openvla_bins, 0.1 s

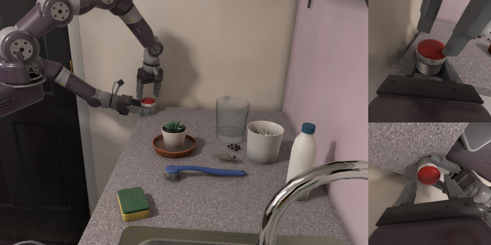R -153 -117 1427, -16 79 59, -82 22 -53, 70. L -158 -60 1454, 97 20 11, 2 42 -91, 60. Camera 563, 2 -91 -41

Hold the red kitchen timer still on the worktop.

128 129 129 128 128 128 190 128 128 128 128 128 128 137
